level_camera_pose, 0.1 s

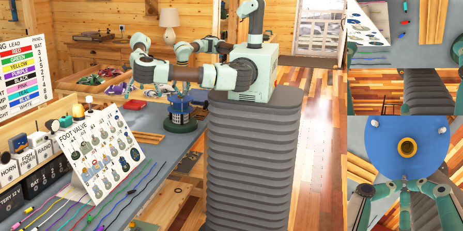R 40 602 1867, 0 100 0, 96 0 -30, 10, tips 0 -13 144, 11 6 144, -12 6 144. L -153 518 1631, 0 100 0, -13 0 99, 142, tips 0 88 144, 76 -44 143, -76 -44 143. Base. Camera 1601, 0 36 93, 100 1 0
R510651717500600500596500470010t500500500i500500500m500500500 L462630658500600500487500599142t500500500i500500500m500500500 B500500500

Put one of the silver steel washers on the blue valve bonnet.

R510652717500600500596500470000t500502499i496498498m504498498
